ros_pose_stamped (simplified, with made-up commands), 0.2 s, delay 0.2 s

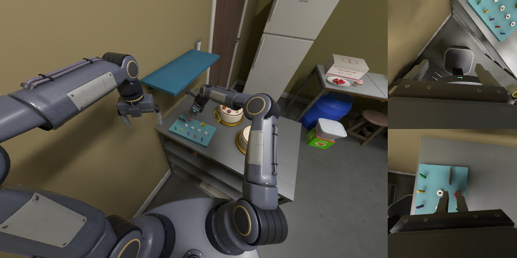R 664 -67 103, 20 42 -88, 90 -44 0, 17. L 424 138 309, 0 0 -100, 0 -100 0, 110. Base. Camera 50 -10 694, 63 -9 -77, -13 -99 0
right_pose: {position: {x: 0.6639, y: -0.0673, z: 0.1028}, orientation: {x: -0.823, y: -0.514, z: -0.203, w: 0.129}}
right_gripper: {position: 0.0171}
left_pose: {position: {x: 0.4242, y: 0.1376, z: 0.3092}, orientation: {x: -1.000, y: 0.000, z: 0.001, w: 0.000}}
left_gripper: {position: 0.1100}
base: {forward: 0.0000, left: 0.0000, turn_left: 0.000}

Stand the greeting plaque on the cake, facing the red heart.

right_pose: {position: {x: 0.6864, y: -0.0118, z: 0.0777}, orientation: {x: -0.857, y: -0.442, z: -0.236, w: 0.121}}
left_pose: {position: {x: 0.4241, y: 0.1379, z: 0.3092}, orientation: {x: -1.000, y: 0.000, z: 0.000, w: 0.000}}
base: {forward: 0.0000, left: -0.0001, turn_left: 0.001}
